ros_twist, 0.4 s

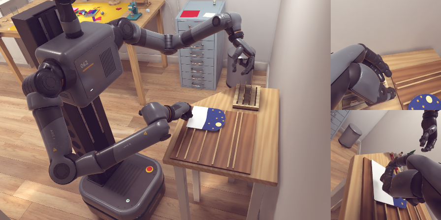R 454 66 57, 18 27 -95, 16 94 30, 0, tips 35 77 94, 30 110 120, 6 40 65, -13 37 59. L 596 325 176, -8 -69 -72, -96 -14 24, 21, tips 17 -28 124, 25 -66 125, 6 -65 124, -13 -40 67. Base. Camera 836 -617 805, -43 62 -65, 87 48 -11

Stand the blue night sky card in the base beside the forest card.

right_twist: {linear: {x: 0.000, y: 0.000, z: 0.000}, angular: {x: 0.00, y: 0.00, z: 0.00}}
right_gripper: {position: 0.000}
right_thumb: {thumb_x: 0.000, thumb_y: 0.000, thumb_z: 0.000}
right_index: {index_x: 0.000, index_y: 0.000, index_z: 0.000}
right_middle: {middle_x: 0.000, middle_y: 0.000, middle_z: 0.000}
right_ring: {ring_x: 0.000, ring_y: 0.000, ring_z: 0.000}
left_twist: {linear: {x: -0.072, y: -0.165, z: -0.009}, angular: {x: 0.03, y: 0.67, z: -0.10}}
left_gripper: {position: 0.022}
left_thumb: {thumb_x: 0.000, thumb_y: 0.000, thumb_z: 0.000}
left_index: {index_x: 0.000, index_y: 0.000, index_z: 0.000}
left_middle: {middle_x: 0.000, middle_y: 0.000, middle_z: 0.000}
left_ring: {ring_x: 0.000, ring_y: 0.000, ring_z: 0.000}
cmd_vel: {linear: {x: 0.000, y: 0.000}, angular: {z: 0.000}}
